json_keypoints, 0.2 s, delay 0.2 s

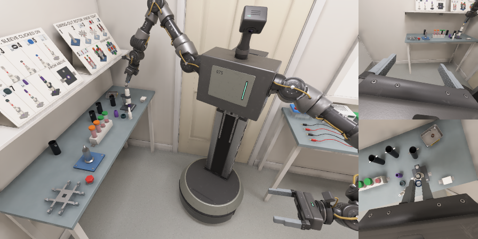R 160 -710 240, 13 -41 -90, -95 -31 0, 17. L 511 350 230, 31 -93 -20, -94 -27 -20, 110. Base. Camera 972 235 828, -67 -42 -61, -55 83 4
{"right": {"points": [144.2, -661.1, 347.9, 177.5, -704.4, 239.5, 142.1, -715.9, 239.6]}, "left": {"points": [474.2, 461.5, 253.8, 450.1, 332.5, 216.5, 572.4, 367.4, 243.2]}, "base": [0.0, 0.0, 0.000]}

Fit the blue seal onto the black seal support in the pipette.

{"right": {"points": [149.3, -677.2, 343.6, 180.8, -721.1, 235.1, 149.0, -731.4, 235.2]}, "left": {"points": [474.1, 461.4, 253.8, 449.9, 332.4, 216.6, 572.3, 367.3, 243.2]}}
